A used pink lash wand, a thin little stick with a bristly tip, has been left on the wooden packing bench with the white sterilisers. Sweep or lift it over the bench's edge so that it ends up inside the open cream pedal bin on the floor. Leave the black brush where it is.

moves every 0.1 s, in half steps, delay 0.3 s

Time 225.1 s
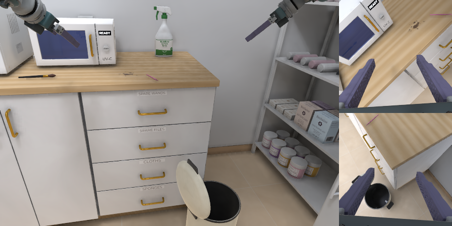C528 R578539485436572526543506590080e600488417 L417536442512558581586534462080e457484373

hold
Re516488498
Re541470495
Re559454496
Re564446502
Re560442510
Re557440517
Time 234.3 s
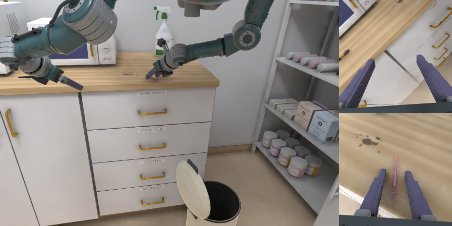C528 R482582490454557568583500556036e560528439 L419568429512558581586534462080e461513368

hold
hold
hold
hold
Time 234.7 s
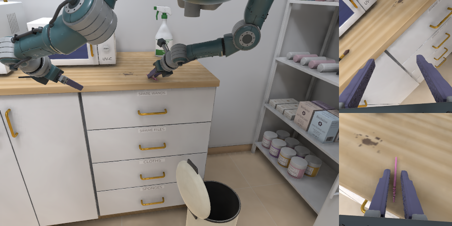C528 R482582490454557568583500556006e560528439 L419568429512558581586534462080e461513368

R500498500
R499492498
R502482499
R503470498
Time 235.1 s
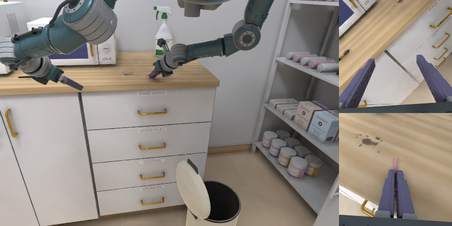C528 R482582490454557568583500556004e560528439 L419568429512558581586534462080e461513368

R508462497
R512460493
R514464492
R514472492
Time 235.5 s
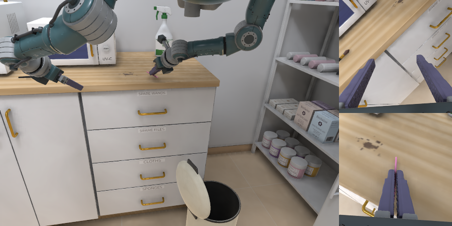C528 R482576490454557568583500556004e563528439 L419568429512558581586534462080e461513368

R509482496
hold
hold
hold
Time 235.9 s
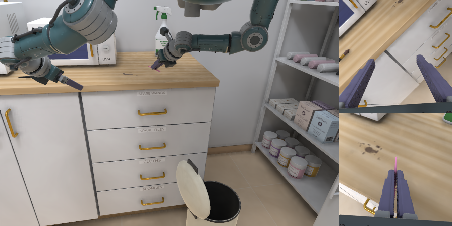C528 R485571488454557568583500556004e567529438 L419568429512558581586534462080e461513368

R509500488500496500500
R524500475500490500500
R544500455500480500500e574496500
R560502440500472500500e598488502
R574506428500468500500
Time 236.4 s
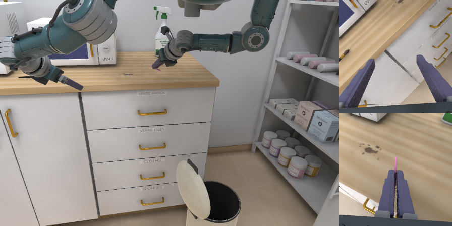C528 R486570487453557567582500557004e570529437 L419568429512558581586534462080e461513368

R580510423500468500500
R581518425500470500500
R582528429500474500500
R584542438499482498500
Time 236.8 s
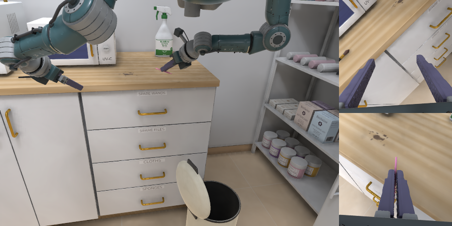C528 R500571473440557556568500573004e591525436 L419568429513558581586534462080e461513368

R587554446498492497500
R586566459495502494500
R587576466494512492500e517486465
R584580473493518490500
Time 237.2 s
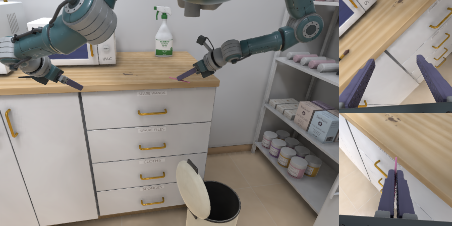C528 R517579460434558547558500581004e606517431 L419568429513558581586534462080e461513368

R583582474494522492500
R581584475492524493500
R580584473492526493500
R580586471492526493500
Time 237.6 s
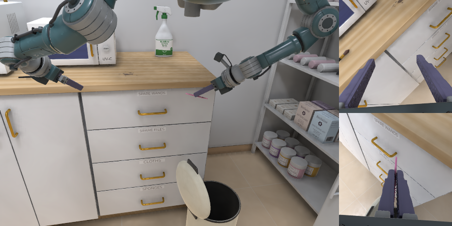C528 R534594454442564551566500575004e607516424 L419568429512558581586534462080e461513369

R577584470492526493500
R570574473494524495500
R559562476494520495500
R544546482495514496500
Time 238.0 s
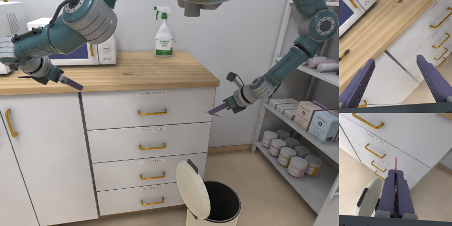C528 R549610448454568557578500563004e601520420 L419568429512558581586534462080e461513369

R529532489498510497500
R516518495499506498500
hold
hold
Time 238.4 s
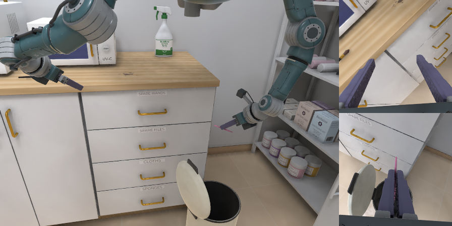C528 R557619445460570559583501555004e592524419 L419568429512558581586534462080e461513369

hold
hold
R500504500e504504502 L500504500
R500510500e504510502 L500510500
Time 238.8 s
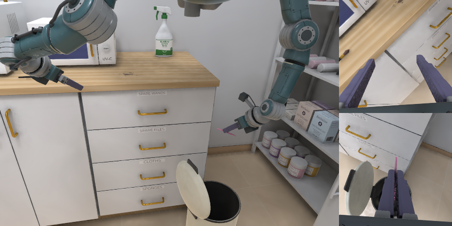C528 R559621445462571560584500554004e591525419 L419568429512558581586534462080e461513369

R500518500e502520503 L500518500e500520500
R500526500e501528502 L500526500e500526500
R500536500e500536500 L500536500e500536500
R500544500e500542500 L500544500e500542500
R500550500e494548499 L500548500e498548501
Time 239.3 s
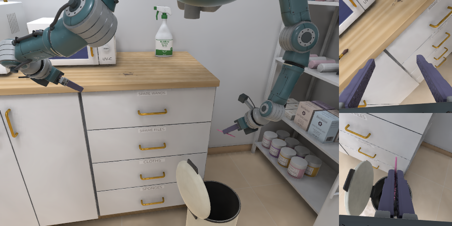C528 R559624445462571560584500554004e591528419 L419572429512558581586534462080e461516369

R500556500e483554500 L500556500e498550504
R500558500e480554500 L500556500e498550504
R500554500e487552500 L500554500e500550503
R500550500e497548500 L500548500e500548500
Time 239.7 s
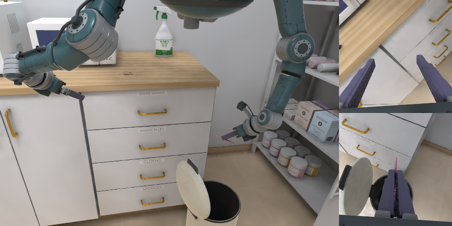C528 R559632445462571560584500554004e590537419 L419580429512558581586534462080e461525369

R500546500e503546500 L500546500e500546500
R502546499e503546500 L500546500e500546500
R502546499e500546500 L500546500e500546500
R500546500e503544500 L500544500e500546500
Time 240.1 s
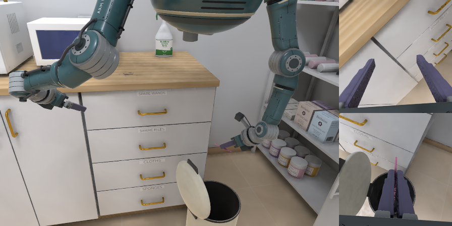C528 R559643445462571560584500554004e588547419 L419590429512557581586534462080e461535369

R500546500e500546500 L500546500e500546500
R500546500e503544500 L500546500e500546500
R500548500e497546500 L500548500e500546500
R500546500e500546500 L500546500e500546500
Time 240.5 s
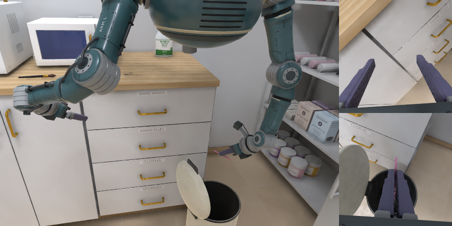C528 R559653445462571560584500554004e588556419 L419600429512558581586534462080e461544369

R500544500e503544500 L500544500e500544500
R502542499e506542501 L500542500e502544499
R500548500e497546500 L500546500e500546500
R500546500e500546500 L500546500e500546500
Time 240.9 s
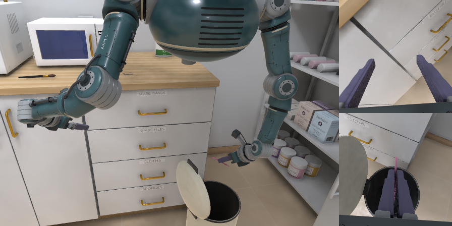C528 R559661445462571560584500554004e588565419 L419608429512558581586534462080e461553369

R499544498e503544500 L500544500e500544500
R500546500e500544500 L500544500e500544500
R500546500e502544499 L500544500e500544500
R500546500e500546500 L500546500e500546500
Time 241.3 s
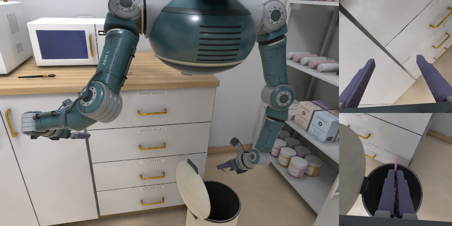C528 R559671445462571560584500554004e588574419 L419618430512558581586534462080e461562369

R502546499e500546500 L500548500e500546500
R500548500e498546501 L500548500e500546500
R500546500e503546500 L500546500e500546500
R500546500e506546501 L500544500e502546499
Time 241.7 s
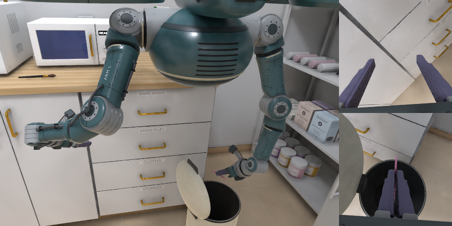C528 R559680445462571560584500554004e588583419 L419628429512558581586534462080e461571369

R500546500e504546499 L500544500e502546499
R500548500e500548500 L500548500e500548500
R500550500e497548500 L500550500e500548500
R500546500e503546500 L500546500e500546500
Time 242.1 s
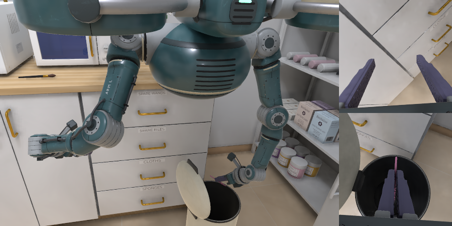C528 R559688445462571560584500554004e589592419 L419635430512558581586534462080e461580369

R500546500e502546499 L500546500e500546500
R500544500e506544501 L500544500e500546500
R500540500e513540500 L500540500e502544499
R500532500e523534501 L500532500e504540495
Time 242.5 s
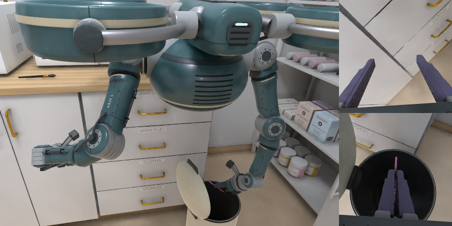C528 R559698445462571560584500554004e589602419 L419646430512558581586534462080e461589369

R502522499e516526498 L502524499e502528496
R502514499e506514501 L502514499e500516497
hold
hold
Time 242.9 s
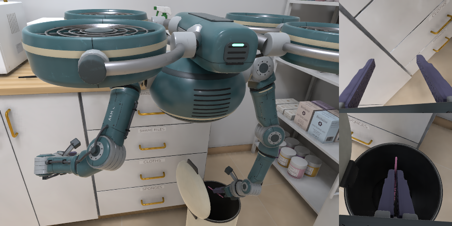C528 R559705445462571560584500553004e592609419 L419652430512558581586534462080e462597368

hold
L500502500
hold
R498500501500500500540
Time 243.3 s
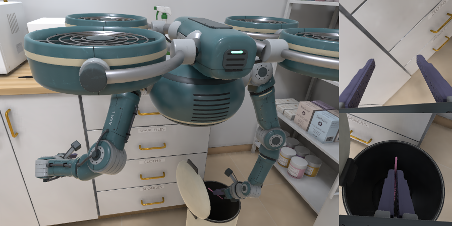C528 R559706444462571560584500554004e592610419 L419653429512558581586534462080e462598368

R498500501500500500540
R500498500500500500540
R500498500500500500540
R500498500500500500540
R500496500500500500540
R502494499500500500540
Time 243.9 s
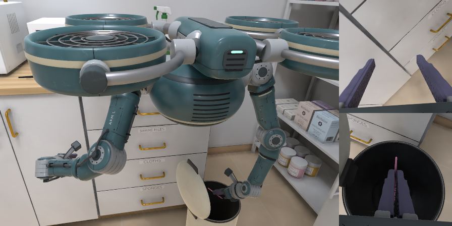C528 R559705445462571560584500554013e592609419 L419653429512558581586534462080e462598368

R502488499500500500540
R502480499500500500540
R502462499
R502442496
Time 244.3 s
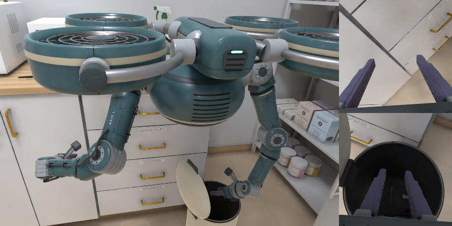C528 R559704444462571560584500553049e594608419 L419653429512558581586534462080e462598368

R507426492
R509416488
R508418487
R508428487
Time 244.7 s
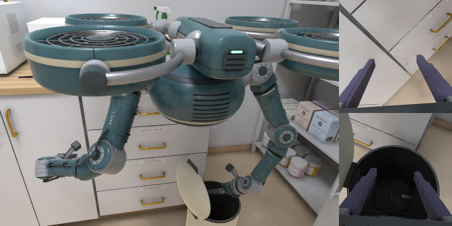C528 R559696444462571559585500553080e605602417 L419653429512558581586534462080e461598368

R506446488
R506462491
R504478495
R502490499
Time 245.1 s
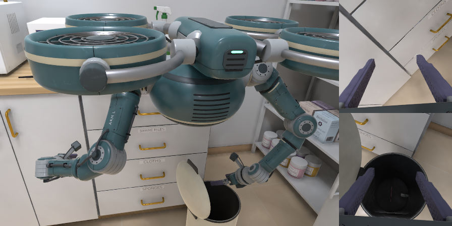C528 R561680441462571559584500554080e615592417 L419653429512558581586534462080e461598368

hold
hold
hold
hold
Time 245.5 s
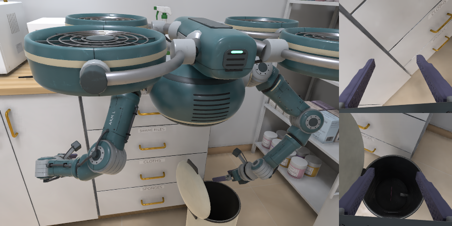C528 R562677440462571560584500554080e616590417 L419653429512558581586534462080e462598368

hold
hold
hold
hold
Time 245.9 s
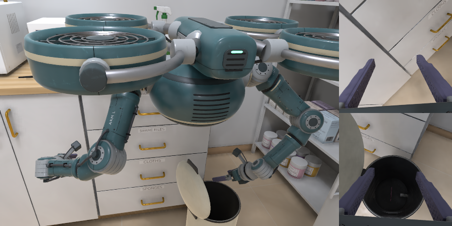C528 R562677440462571560584500554080e616590417 L419653429512558581586534462080e462598368

hold
hold
hold
hold
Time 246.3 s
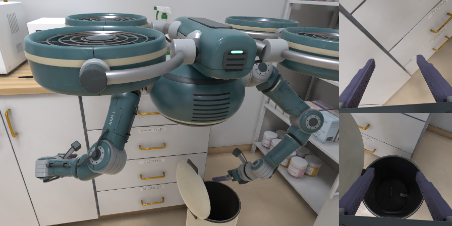C528 R562677440462571560584500554080e616590417 L419653429512558581586534462080e462598368

done
